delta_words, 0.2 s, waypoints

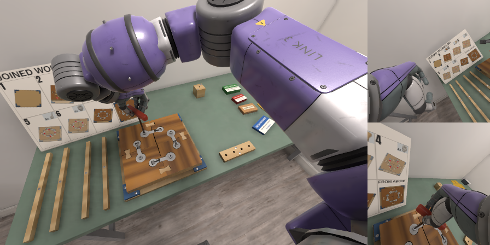R -170 338 349, -1 100 6, 49 -5 87, 13, tips 15 31 125, 21 60 126, 5 59 125, -12 57 120. L -495 96 77, 0 100 0, 38 0 -93, 12, tips 18 -28 106, 18 -66 108, 6 -43 74, -10 -40 65. Base. Head -22 49. Camera 505, 0 76 66, 100 0 0

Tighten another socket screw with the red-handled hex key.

R down 1 tipaway 0 close 13t500505499i500497499m500499500r500499500 L right 0 open 1t500500501i500501500m500500499r500500499 E501500
